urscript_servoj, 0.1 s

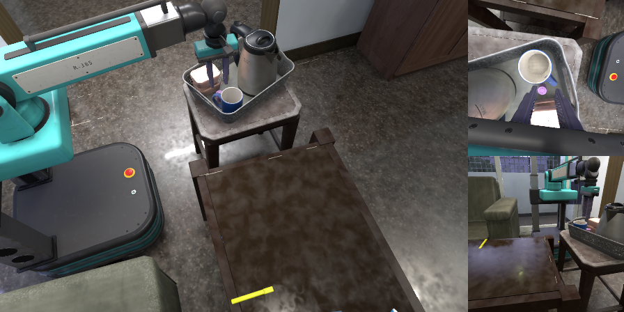R joints -5 92 68 0 -92 -84, 636 49 671, 0 1 -100, -100 3 0, 38. Torso joints 396. Camera 426 -683 1432, 18 48 -86, 94 -35 0
servoj([-0.0802, 1.6105, 0.068, 0.0056, -1.6072, -1.4602])
rq_move(178)
set_torso([0.396])

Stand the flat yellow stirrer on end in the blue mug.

servoj([0.0110, 1.6365, 0.050, 0.0146, -1.6339, -1.4805])
rq_move(164)
